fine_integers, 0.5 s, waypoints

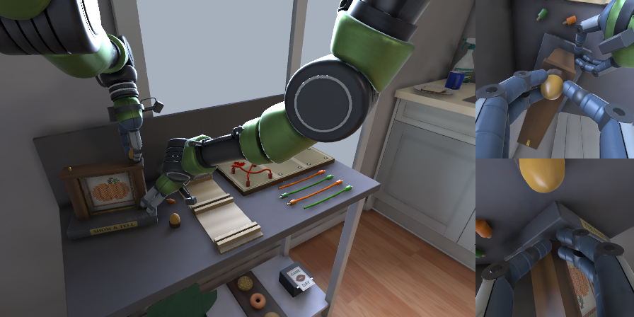R 586 13 47, 39 49 -78, -61 77 18, 6, tips 0 -12 145, 12 11 147, -12 11 146. L 623 25 193, 16 1 -99, -99 -2 -16, 16, tips 0 16 144, 12 -16 146, -12 -18 146. Base. Camera -40 125 518, 75 -46 -48, -52 -85 1
58599,1331,4722,-7558,24227,4963,587,0,-1228,14510,1152,1074,14725,-1151,1065,14621,62348,2487,19347,-21534,21186,-1649,1590,0,1608,14389,1152,-1621,14590,-1151,-1765,14633,0,0,0

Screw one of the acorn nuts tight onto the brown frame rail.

58367,1230,3788,-7574,24293,4841,991,0,-1253,14519,1151,1774,15026,-1151,1098,14625,62481,2704,19339,-13333,27590,-2152,69,0,-1409,12676,1152,800,13377,-1152,947,13423,4,2,3
